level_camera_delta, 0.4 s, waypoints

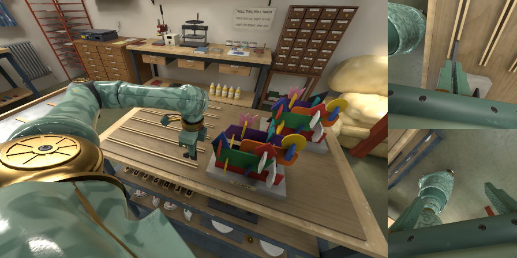R 413 229 -88, 0 100 0, 69 0 -72, 110. L -4 416 356, 1 100 0, 35 0 94, 5. Base. Head 46 41. Camera 522, 0 66 76, 100 0 0

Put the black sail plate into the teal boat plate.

R500500500 L528380501500500500495 B500500500
